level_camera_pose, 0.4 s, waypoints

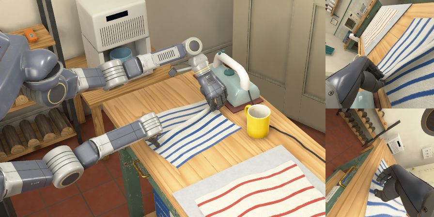R -108 1175 1307, 30 93 21, -44 -6 90, 22, tips 15 28 124, 21 67 126, 4 64 126, -13 64 122, -28 66 109. L 111 1136 1428, 17 98 6, -45 3 89, 0, tips 15 -31 124, 21 -45 124, 4 -45 125, -12 -47 122, -27 -49 109. Camera 1192, -4 62 78, 100 7 0
R473794577530593521456494590022t500500500i500500500m500500500r500500500l500500500 L528784607517598506455503589000t500500500i500500500m500500500r500500500l500500500

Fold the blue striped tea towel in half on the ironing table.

R473793577530593521456494590039t501488500i500510499m500512500r500511500l500513500 L527782607t500497499i500501500r500499500
